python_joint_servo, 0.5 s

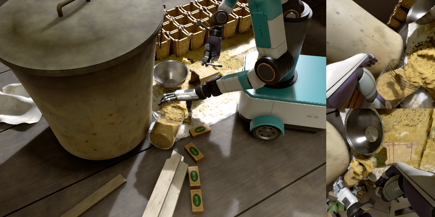R joints 21 46 -62 99 68 -18 107, 302 -43 204, 6 99 -14, 9 -14 -99, 0, tips 16 41 121, 24 53 121, 6 55 122, -8 29 64, -17 31 56. L joints 4 16 -30 78 89 41 -87, 399 198 116, 37 38 -85, -93 13 -34, 93, tips 15 24 115, 21 -117 110, 4 -120 114, -13 -120 110, -29 -115 88. Torso joints 5. Camera 183 1193 1204, 18 -67 -72, -98 -22 -4
right.servo_j([0.365, 0.809, -1.079, 1.735, 1.185, -0.321, 1.862])
right.gripper.move(0.000)
right.move_thumb(0.016, 0.041, 0.121)
right.move_index(0.024, 0.053, 0.121)
right.move_middle(0.006, 0.055, 0.122)
right.move_ring(-0.008, 0.029, 0.064)
right.move_little(-0.017, 0.031, 0.056)
left.servo_j([0.069, 0.274, -0.531, 1.366, 1.549, 0.723, -1.512])
left.gripper.move(0.093)
left.move_thumb(0.015, 0.024, 0.115)
left.move_index(0.021, -0.117, 0.110)
left.move_middle(0.004, -0.120, 0.114)
left.move_ring(-0.013, -0.120, 0.110)
left.move_little(-0.029, -0.115, 0.088)
torso.move(0.005)

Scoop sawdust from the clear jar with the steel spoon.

right.servo_j([0.364, 0.809, -1.079, 1.736, 1.184, -0.321, 1.862])
right.move_thumb(0.018, 0.053, 0.116)
right.move_index(0.022, 0.046, 0.118)
right.move_middle(0.006, 0.051, 0.120)
right.move_ring(-0.008, 0.029, 0.063)
right.move_little(-0.017, 0.031, 0.057)
left.servo_j([0.218, 0.234, -0.587, 1.070, 1.433, 0.744, -1.286])
left.move_index(0.021, -0.118, 0.110)
left.move_ring(-0.013, -0.119, 0.110)
